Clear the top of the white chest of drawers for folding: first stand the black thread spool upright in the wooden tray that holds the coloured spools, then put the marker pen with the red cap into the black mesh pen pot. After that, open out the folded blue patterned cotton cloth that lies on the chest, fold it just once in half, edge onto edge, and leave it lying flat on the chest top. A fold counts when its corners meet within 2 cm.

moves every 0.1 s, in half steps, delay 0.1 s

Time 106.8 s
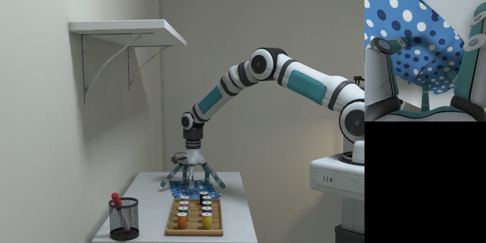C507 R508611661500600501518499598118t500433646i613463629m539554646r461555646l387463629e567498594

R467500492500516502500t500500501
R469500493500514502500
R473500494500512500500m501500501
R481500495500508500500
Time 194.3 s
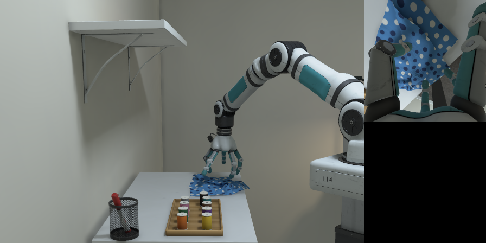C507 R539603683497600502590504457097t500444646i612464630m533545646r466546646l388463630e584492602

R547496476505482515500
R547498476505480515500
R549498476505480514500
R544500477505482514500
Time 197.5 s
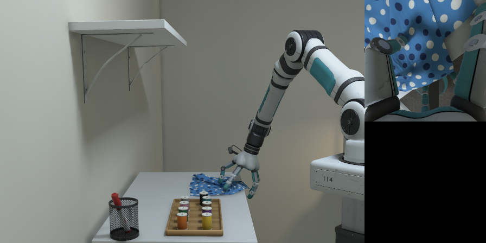C507 R552616673466594506591534476122t500431646i613464629m541556647r459556646l388463630e596484602

Rm498497500r502497500
R500500500i499500501
R502498500t500498500i500499500m499499500r501499500
R504496501499500498500t500501500m498498500r502497500
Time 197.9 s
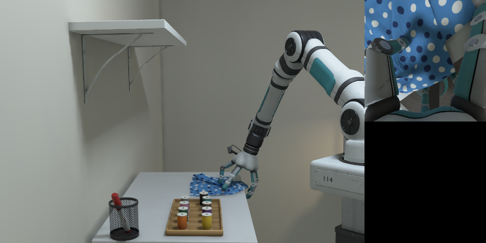C507 R551616674465593507590536476115t500435646i613464629m539553647r461553646l388463630e596484602

R504496501499500496500t500503500m497496500r503496500
R504496499t500505500
R504494499499500498500i500501500m497496500r503496500
R506494499499500496500t500504500m497496500r503496500
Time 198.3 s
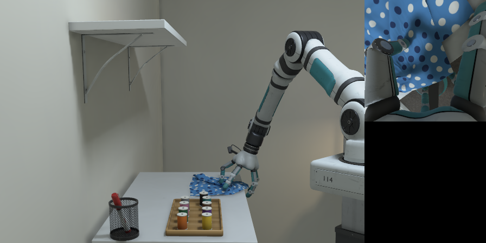C507 R552616674467594506591534476108t500438646i613463629m537550647r463550646l388463630e596485602

R504494499t500506500m497496500r503496500
R502494500500500498500t500509500m497496500r503496500
R504494501499500498500t500505500m497496500r503496500
R504494501499500496500t500505500m497496500r503496500
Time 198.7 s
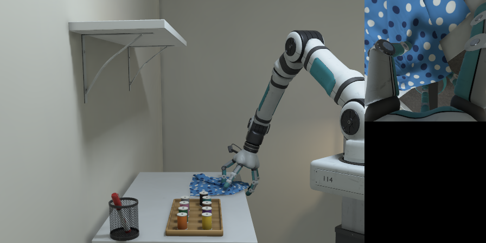C507 R553615675469595505592532476099t500442646i613464629m534547647r466546646l388463630e596484602

R504494501t500505500m497496500r503496500
R504494499500500498500m497496500r503496500
R504494499500500498500t500505500m497496500r503496500
R504494499499500496500t500504500m497496500r503496500
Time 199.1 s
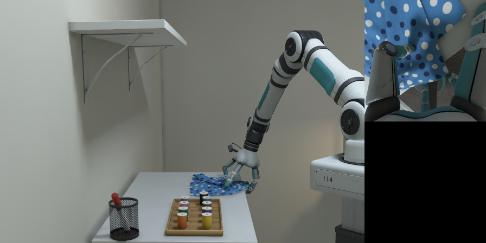C507 R554614676471596505592530475086t500450646i613464629m530542647r470541646l388463630e596484602

R502494500t500504500m497496500r503496500
R502496499t500504500m497496500r503496500
R502496499t500504500m497496500r503496500
Ri499500501r502498500
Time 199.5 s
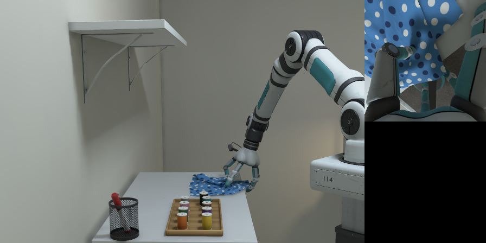C507 R555614676473596504593528475077t500454646i613464629m528538647r472538646l388463630e596484602

Rt500501500i500499500m499499500r501500500
Rt500502500m499498500r501498500
R500498498t500507499i496501503m496495499r504494499l503501503
R504496499500506498500t500512496i494502505m493491497r506491497l506502505
R508492502501512496500t500513496i494502505m492490497r507490497
